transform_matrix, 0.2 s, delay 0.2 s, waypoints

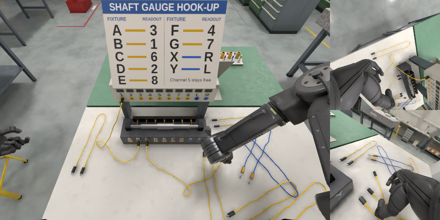R 379 -217 118, 24 18 -95, 6 -98 -17, 23, tips 14 15 90, 14 65 91, 5 37 62, -8 34 55, -18 33 50. L 363 442 313, 36 -92 -16, -1 -18 98, 23, tips 13 -15 90, 14 -64 91, 5 -36 63, -8 -34 56, -18 -33 50. Base. Head 0 53. Camera 127 2 753, 61 0 -80, 0 -100 0
right matrix: 0.968 0.056 0.243 0.379 0.012 -0.984 0.179 -0.217 0.249 -0.171 -0.953 0.118; gripper: 0.023; thumb: 0.014 0.015 0.090; index: 0.014 0.065 0.091; middle: 0.005 0.037 0.062; ring: -0.008 0.034 0.055; little: -0.018 0.033 0.050
left matrix: 0.934 -0.006 0.358 0.363 0.351 -0.175 -0.920 0.442 0.068 0.984 -0.162 0.313; gripper: 0.023; thumb: 0.013 -0.015 0.090; index: 0.014 -0.064 0.091; middle: 0.005 -0.036 0.063; ring: -0.008 -0.034 0.056; little: -0.018 -0.033 0.050
base: 0.000 0.000 0.000
head: -0.002 0.919

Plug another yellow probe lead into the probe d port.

right matrix: 0.961 0.098 0.258 0.392 0.086 -0.995 0.059 -0.237 0.262 -0.034 -0.964 0.038; gripper: 0.024; thumb: 0.014 0.014 0.090; index: 0.013 0.065 0.091; middle: 0.005 0.037 0.063; little: -0.017 0.033 0.050
left matrix: 0.934 -0.011 0.358 0.363 0.351 -0.178 -0.919 0.442 0.074 0.984 -0.163 0.314; thumb: 0.013 -0.014 0.091; index: 0.013 -0.065 0.091; middle: 0.005 -0.036 0.062; ring: -0.008 -0.033 0.056; little: -0.018 -0.032 0.051
